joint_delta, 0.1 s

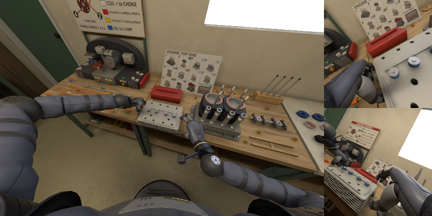R joints 9 48 -60 137 -44 -59 87, 427 -98 121, 64 27 -72, 74 3 67, 62, tips 15 8 124, 24 85 125, 6 86 125, -10 40 66, -21 39 59. L joints 81 44 -110 94 47 -30 67, 596 145 36, 0 -21 -98, -97 25 -5, 42, tips 15 -7 124, 15 -85 125, 6 -43 74, -10 -40 66, -21 -39 60. Torso joints 680. Base. Head 2 49. Camera 127 2 608, 65 2 -76, 3 -100 0

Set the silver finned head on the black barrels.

R441536515453306599654501t500499500i500500500m500500500r500500500l500500500 L500499501499500500500501t500500500i500499500m500500500r500500500l500500500 B500500500
